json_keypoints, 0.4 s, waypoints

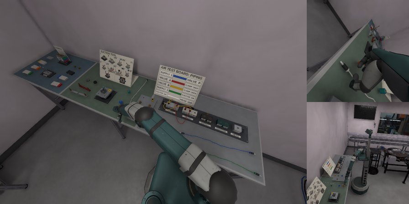R 408 639 900, 28 -2 -96, 16 99 3, 12, tips 17 28 106, 18 66 108, 6 44 74. Base. Head 18 55. Camera 9 196 1799, 55 18 -82, 31 -95 0
{"arm": {"points": [375.3, 641.5, 1015.1, 405.8, 623.5, 899.3, 411.0, 655.5, 900.3], "thumb": [17.0, 27.6, 106.4], "index": [17.5, 66.3, 107.7], "middle": [6.5, 43.8, 73.8]}, "base": [0.0, 0.0, 0.000], "head": [0.313, 0.958]}

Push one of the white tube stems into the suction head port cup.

{"arm": {"points": [372.8, 645.0, 1007.7, 401.0, 627.3, 891.2, 406.7, 659.4, 892.3], "thumb": [17.1, 27.3, 107.0], "index": [17.6, 66.1, 107.7], "middle": [6.5, 44.0, 73.6]}}
